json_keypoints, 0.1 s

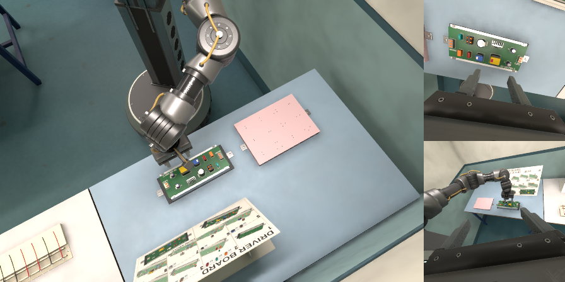R 333 48 613, 28 78 -56, 92 -39 -9, 110. L 558 385 145, 1 0 -100, 69 -72 0, 60. Camera 787 626 1037, -33 -16 -93, -26 96 -7
{"right": {"points": [300.3, -45.8, 680.1, 273.9, 73.1, 618.6, 393.0, 22.4, 606.8]}, "left": {"points": [557.0, 384.4, 265.1, 585.5, 355.9, 145.2, 530.5, 413.6, 144.9]}}

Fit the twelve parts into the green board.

{"right": {"points": [300.0, -45.9, 680.1, 273.8, 73.1, 618.5, 392.8, 22.2, 606.8]}, "left": {"points": [549.0, 376.7, 286.0, 587.7, 335.9, 165.9, 510.1, 417.4, 166.0]}}
